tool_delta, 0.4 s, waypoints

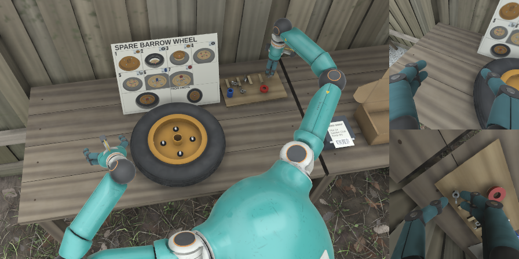R 356 1183 1101, 0 100 0, -32 0 -95, 22, tips 0 -20 146, 12 19 147, -12 19 147. L -291 1046 613, -43 58 69, 85 1 52, 105, tips 0 62 145, 12 -60 147, -12 -60 147. Base. Camera 1246, 1 84 55, 100 -1 0

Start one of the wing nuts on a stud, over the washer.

R499501533500500501501i500500500m500500500 L500500500t500500500i500499500m500500500 B500500500
